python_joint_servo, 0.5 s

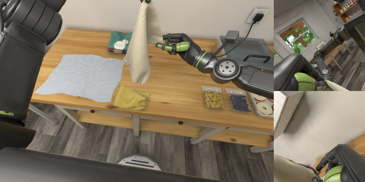R joints 78 53 -92 116 138 11 29, 502 -15 1146, -1 100 -4, 100 1 0, 6, tips 15 33 125, 16 64 125, 6 44 74, -10 40 66, -22 39 59. L joints 97 14 -58 41 142 -110 -69, 488 43 1285, -31 -41 -86, 51 69 -51, 0, tips 16 -42 126, 16 -56 127, 7 -45 63, -10 -43 56, -22 -41 51. Torso joints 470. Base. Head 8 56. Camera 107 9 1427, 54 8 -83, 14 -99 0
right.servo_j([1.353, 0.932, -1.599, 2.025, 2.403, 0.198, 0.509])
right.gripper.move(0.006)
right.move_thumb(0.015, 0.033, 0.125)
right.move_index(0.016, 0.064, 0.125)
right.move_middle(0.006, 0.044, 0.074)
right.move_ring(-0.010, 0.040, 0.066)
right.move_little(-0.022, 0.039, 0.059)
left.servo_j([1.698, 0.241, -1.014, 0.723, 2.486, -1.924, -1.197])
left.gripper.move(0.000)
left.move_thumb(0.016, -0.042, 0.126)
left.move_index(0.016, -0.056, 0.127)
left.move_middle(0.007, -0.045, 0.063)
left.move_ring(-0.010, -0.043, 0.056)
left.move_little(-0.022, -0.041, 0.051)
torso.move(0.470)
base.move(0.000, 0.000, 0.000)
head.move(0.141, 0.977)

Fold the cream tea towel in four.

right.gripper.move(0.000)
right.move_thumb(0.014, 0.043, 0.125)
right.move_index(0.016, 0.056, 0.125)
right.move_middle(0.006, 0.043, 0.075)
right.move_little(-0.021, 0.039, 0.059)
left.move_thumb(0.017, -0.064, 0.118)
left.move_index(0.020, -0.031, 0.117)
left.move_little(-0.021, -0.041, 0.052)
head.move(0.139, 0.976)
